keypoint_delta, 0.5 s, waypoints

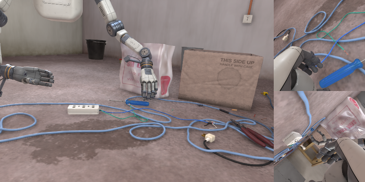R -380 207 788, 83 -3 -56, 54 28 79, 50, tips 15 14 124, 21 79 125, 4 79 125, -12 80 122, -27 82 109. L 55 276 924, 0 100 0, -17 0 99, 44, tips 15 -17 125, 21 -77 126, 4 -75 125, -13 -75 122, -28 -77 110. Camera 329, 2 26 96, 100 -7 0

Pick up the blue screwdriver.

R500500500502501504497499496t500500500i500500500m500500500r500500500 L502536500501500504500500495t500501500i500500500m500497500r500498500l501497499
